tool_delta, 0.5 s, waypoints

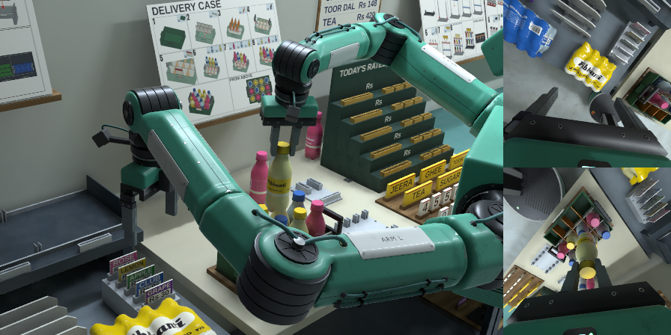R 109 574 1295, -3 98 17, -99 0 -16, 29. L -129 593 990, 1 100 0, 46 0 89, 110. Base. Camera 901, 3 43 90, 100 -7 0

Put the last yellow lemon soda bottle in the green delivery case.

R595505543500500499471 L500500500501500500500 B500500500
